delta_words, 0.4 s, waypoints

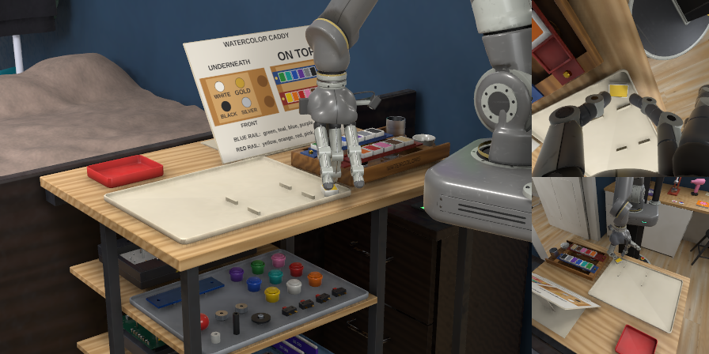R 126 580 1733, 0 100 0, 14 0 -99, 31, tips 0 -28 176, 30 124 157, 0 26 179, -30 124 157. Camera 639, 0 33 95, 100 1 0

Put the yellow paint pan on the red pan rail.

R down 19 close 9t500503499i500498501m500495499r500498501
